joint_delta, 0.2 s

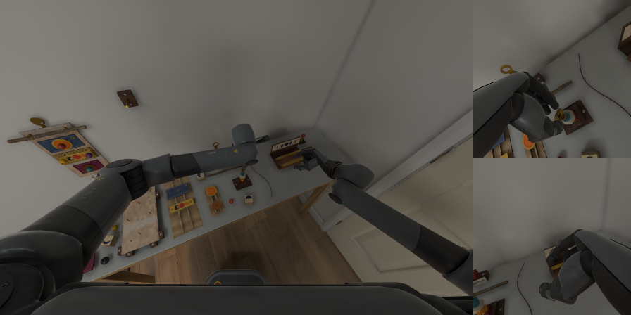R joints -7 65 -24 116 34 -18 80, 549 -261 199, 26 68 -68, 95 -29 7, 21, tips 16 20 123, 26 72 125, 6 44 75, -13 40 66. L joints 57 25 -71 89 43 -86 100, 567 -26 155, -27 -16 -95, -86 -40 31, 20, tips 16 -28 124, 25 -65 125, 6 -65 124, -13 -40 67. Torso joints 759. Base. Head 0 50. Camera 127 0 730, 64 0 -77, 0 -100 0

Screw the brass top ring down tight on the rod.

R499500501501500499501501t500500500i500500500m500500500r500500500 L488449522453493411704499t500501500i500500500m500500500r500500500 B500500500 E501499
